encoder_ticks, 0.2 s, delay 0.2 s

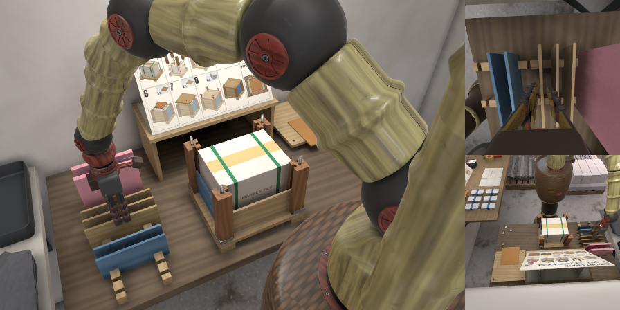R joints -13 51 35 61 0 32 -61, 680 148 105, 1 0 -100, 96 -28 1, 22. Torso joints 409. Base. Camera -40 346 917, 57 -48 -67, -67 -75 -3
1903,2633,2442,2746,2049,2410,1355,22,409,0,0,2048

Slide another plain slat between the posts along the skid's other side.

1903,2639,2444,2744,2049,2404,1355,6,409,0,0,2048
